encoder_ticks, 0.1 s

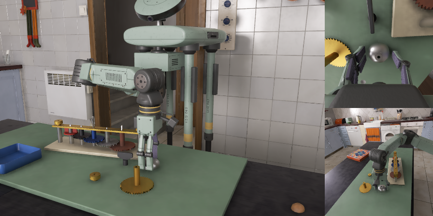R joints 13 108 -88 98 -72 90 -22, 631 315 39, 0 0 -100, -95 -30 0, 70. Torso joints 496. Base. Camera 1258 811 395, -79 -57 -24, -58 81 0
2194,3276,1048,3161,1228,3067,1793,70,496,0,0,2048

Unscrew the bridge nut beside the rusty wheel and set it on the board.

2202,3309,1087,3146,1265,3104,1977,41,495,0,0,2048
